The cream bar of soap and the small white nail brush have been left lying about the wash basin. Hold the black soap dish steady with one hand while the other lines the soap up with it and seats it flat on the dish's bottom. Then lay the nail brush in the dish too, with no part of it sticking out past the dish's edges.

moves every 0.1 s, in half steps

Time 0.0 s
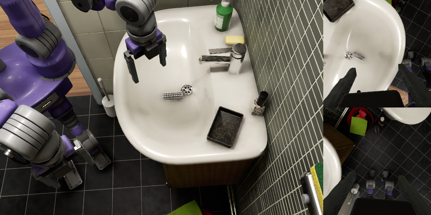C562 R441672302500600500418500443080e351618352 L485670371500600500418500443080e393607418

R500500500500500500460 L500500500500500500476
R507504504498500499460 L503500507
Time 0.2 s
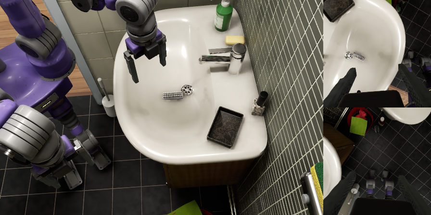C562 R441672302500600500418500443080e351618352 L485670371500600500418500443080e393607418

R516508508498498496460 L507500519500498500500
R534518514494494491500 L517502541502496501500
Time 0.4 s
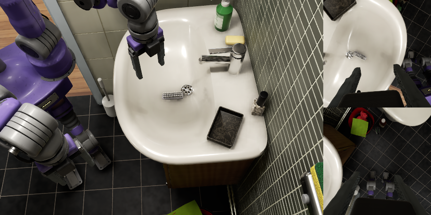C562 R443673303502600498419501442058e351618352 L486670374500600500419500442057e392607418

R553528520489492487463 L527506563502492501500
R570536528486490485500 L539514578502490501500
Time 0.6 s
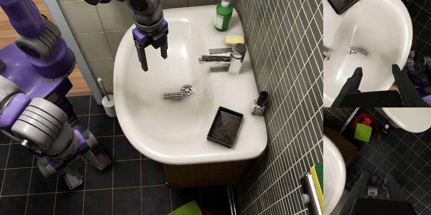C562 R450676305507600494421502439029e351618353 L490671381499600501421500439056e393607418

R578540533484488483500 L549520586503488499500
R583544536485488482500 L554528589504486498500
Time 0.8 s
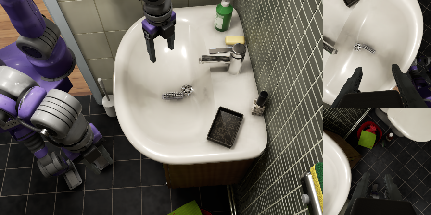C562 R456680308512599490423503436028e353618355 L494673388499600501423500437056e395607417

R584544535484488481500 L556534585505484496500
R583542534484486481500 L559540580503482495500
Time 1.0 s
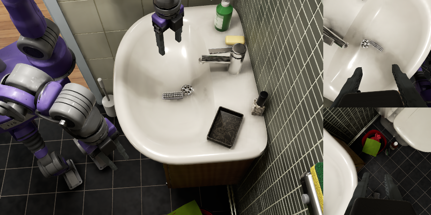C562 R465685312519597485426504433028e355619356 L500676398501600502426502432056e398607417

R583542534485486479500 L563544578503482495500
R584542535485488479500 L565548574504482493500
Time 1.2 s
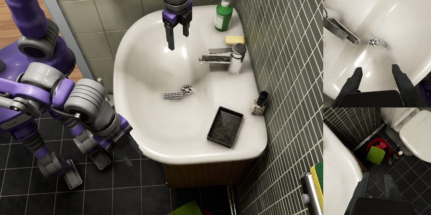C562 R477690316530593479431506428028e358620357 L508682408503600504433504426056e402608417

R583542536484488481500 L568550569502480492500
R583542536484488481500 L569552568503480490500
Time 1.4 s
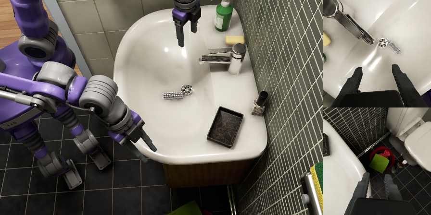C562 R486695320537590475435506424028e361622358 L516688416505600504439507421056e408609417

R583542536484488481500 L570552566503480490500
R583540536485488482500 L571554560503478490500
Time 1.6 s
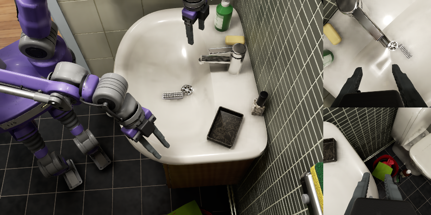C562 R495700324544585472439506421028e366625360 L523693423508599506445510417056e414611418

R583540536485486482500 L575556557505476489500
R581540535484486481500 L577556554505474489500
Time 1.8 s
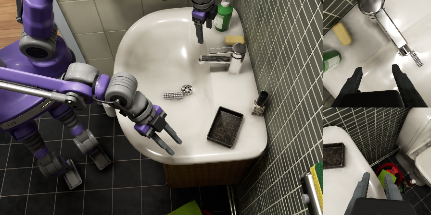C562 R504704328551580469443505418028e370628361 L532700429512599509454513412056e422614419

R581540535485488479500 L578556552506474487500
R583540536485488479500 L579556548506472487500
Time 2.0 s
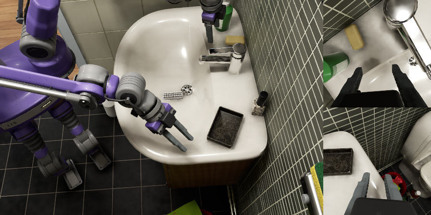C562 R510707331557576468446505416028e375633362 L538704433514598511461516409056e429617420

R583540536484486481500 L582556543507472485500
R579538536485488482500 L580554537507472485500
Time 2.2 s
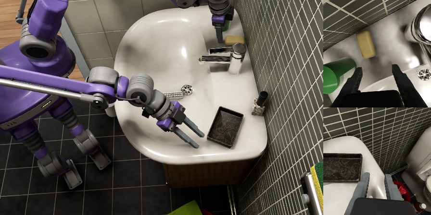C562 R519712335564569466451503413028e381639364 L547710438518597515471519406056e436622421

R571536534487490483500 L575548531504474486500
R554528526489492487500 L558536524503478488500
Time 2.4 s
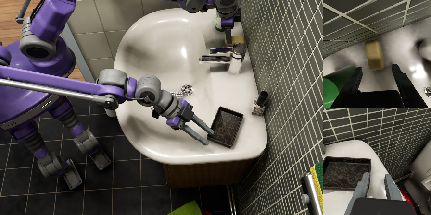C562 R529716339570562465455501411028e386645365 L557717442521596519484522404056e443627422

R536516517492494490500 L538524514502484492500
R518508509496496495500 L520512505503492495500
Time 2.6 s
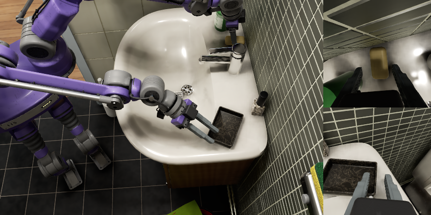C562 R532718341573559465457500410028e388649366 L560719443523595521490524403056e446630423

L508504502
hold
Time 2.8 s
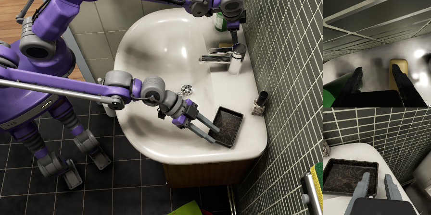C562 R532718341573559465457500410028e389649367 L561719443523595522490524403056e447631423

hold
L498500499
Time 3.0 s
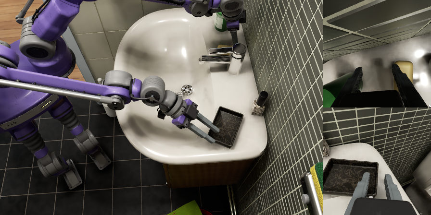C562 R532718341573559465457500410028e389649367 L561719444523595522490524404056e447631423

L498500496496500502500
L495500492491502504500
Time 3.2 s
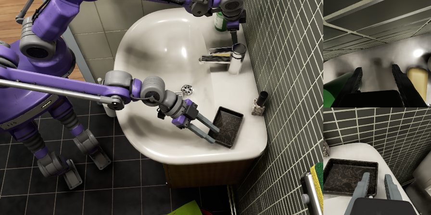C562 R532718341573559465457500410028e389649367 L560719443522595520490522403056e447631423

L492500490484504507500
L488502486479504511500
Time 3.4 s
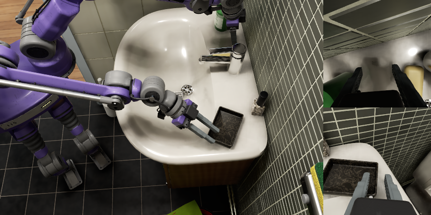C562 R532718341573559465457500410028e389649367 L559719442520597513488516402056e447631424

L485502482474504512500
L485502479471506513500
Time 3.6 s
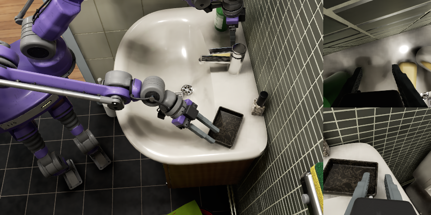C562 R532718341573559465457500410028e389649367 L558720440516598506486508401056e448632425

L482500480471506513500
L482498480471506513500
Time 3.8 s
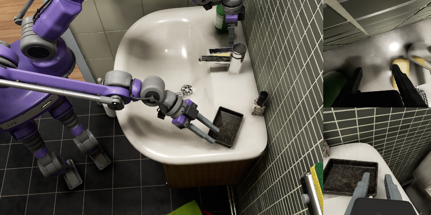C562 R532718341573559465457500410028e389649367 L556720437510599492484494402056e449633427

L484498481472506511500
L487500483475506511500
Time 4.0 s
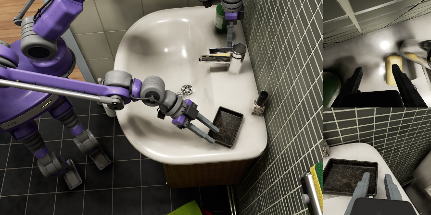C562 R532718341573559465457500410028e389649367 L554719435506598482482484403056e450634429

L489500487482504510500
L494500491489502507500
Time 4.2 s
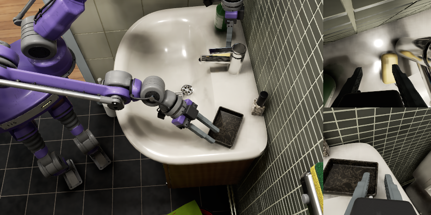C562 R532718341573559465457500410028e389649367 L553720434502597476481477404056e452636430

hold
hold
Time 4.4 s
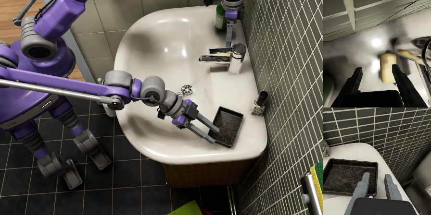C562 R532718341573559465457500410028e389649367 L553719434502597475481476405056e452636431

L490498497
L482496491502502501500
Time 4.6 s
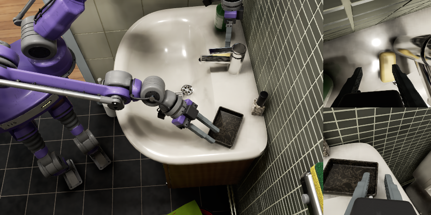C562 R532718341573559465457500410028e389649367 L552719434502597475481476405056e452635430

L474496482502504501500
L471500475500504500500
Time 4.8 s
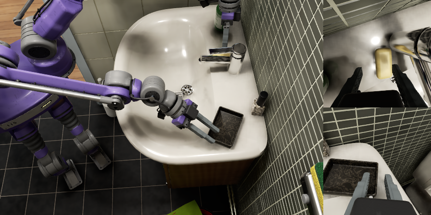C562 R532718341573559465457500410028e389649367 L549719431501597476480476405056e450633429

L476502474498504499500
L485502479498504499500
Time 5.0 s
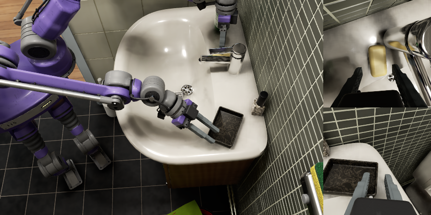C562 R532718341573559465457500410028e389649367 L546719428501597475478476405056e448631428

L493502489
hold
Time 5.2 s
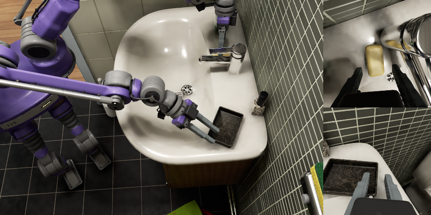C562 R532718341573559465457500410028e389649367 L546719428501597475477476406056e447630427

hold
L500500500
R500502500498500499500 L500502500
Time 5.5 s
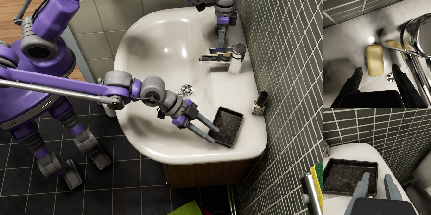C562 R532718341573559465457500410028e389649367 L546719428501597475477476406056e447630427

R504510498497500493500 L501510498
R507518497495500490500 L501520498500502500500
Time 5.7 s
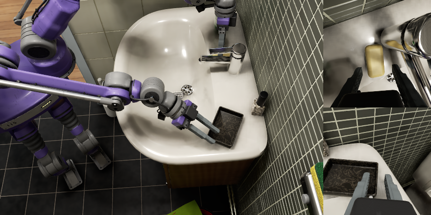C562 R533719341575556464457500410028e389650367 L546721427501597475477476406056e447631427

R505528496494500487500 L502528497
R504532498496500488500 L500532496
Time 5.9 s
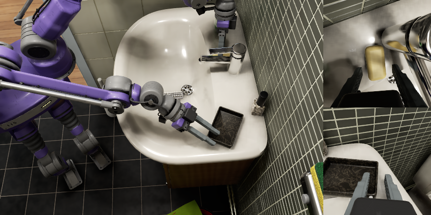C562 R533723340577552463457500410028e390651367 L546724427501597475477476406056e448632427

R504526498497500493500 L500526496
R501514498 L500516496
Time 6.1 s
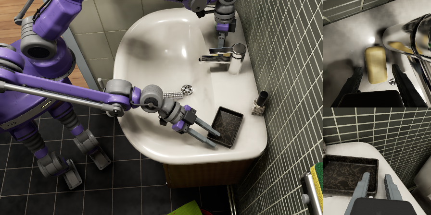C562 R534725340578550463457500410028e391653367 L546727427501597475477476406056e449632427

R500506500
hold
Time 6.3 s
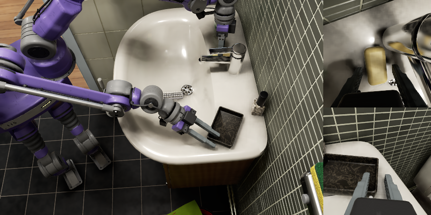C562 R534725340578550463457500410028e391653367 L546727426501597475477476406056e449633427

hold
R500500500500500500472 L500500500499500502460
L500500500499500502460
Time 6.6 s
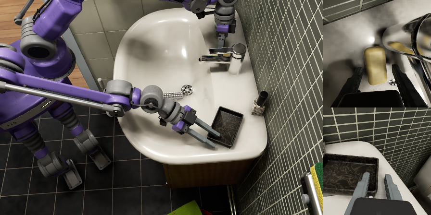C562 R534725340578550463457500410028e391653367 L546727426501597475477476406056e449633427

L500500500500500500460
L500500500500500500490
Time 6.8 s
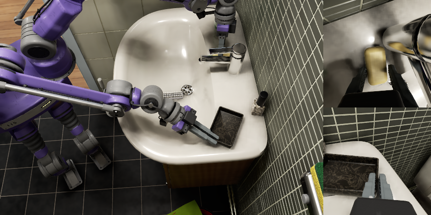C562 R534725340578550463457500410004e391653367 L546727426500597474477475406042e449633427

L500500500500500500490
L500500500500500500490
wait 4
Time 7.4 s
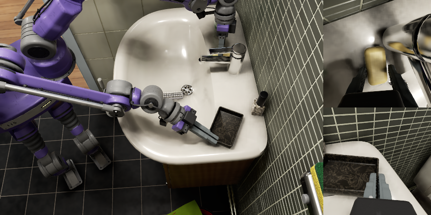C562 R534725340578550463457500410003e391653367 L546727426500597474477475406041e449633427

L499492502
L498482503
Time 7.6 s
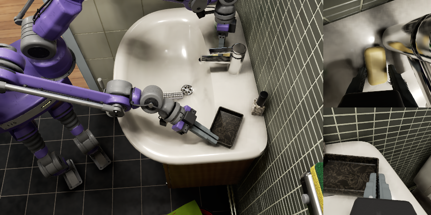C562 R534725340578550463457500410003e391653367 L546726427500597474477475406041e449633427

L494464506500498500500
L488444509500496500500
